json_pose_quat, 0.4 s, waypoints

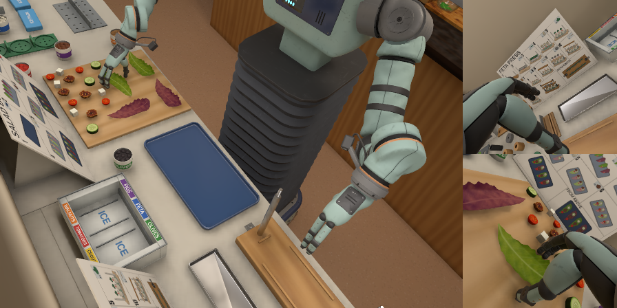R 391 -396 24, 0 1 -100, 100 7 0, 64, tips 13 1 104, 18 77 105, 4 78 105. L 506 401 286, 0 0 -100, -100 0 0, 81, tips 13 10 103, 18 -89 104, 3 -90 105. Base. Camera 963 445 908, -55 -34 -76, -68 71 17
{"right": {"position": [0.391, -0.396, 0.024], "rotation": [0.001, -0.683, -0.731, -0.004], "gripper": 0.064, "thumb": [0.013, 0.001, 0.104], "index": [0.018, 0.077, 0.105], "middle": [0.004, 0.078, 0.105]}, "left": {"position": [0.506, 0.401, 0.286], "rotation": [0.001, 0.707, -0.707, -0.001], "gripper": 0.081, "thumb": [0.013, 0.010, 0.103], "index": [0.018, -0.089, 0.104], "middle": [0.003, -0.090, 0.105]}, "base": [0.000, 0.000, 0.000]}

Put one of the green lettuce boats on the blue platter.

{"right": {"rotation": [0.001, -0.683, -0.731, -0.003], "gripper": 0.044, "thumb": [0.013, 0.013, 0.104], "index": [0.018, 0.067, 0.105], "middle": [0.004, 0.066, 0.105]}, "left": {"position": [0.506, 0.402, 0.286]}, "base": [0.001, 0.001, 0.000]}
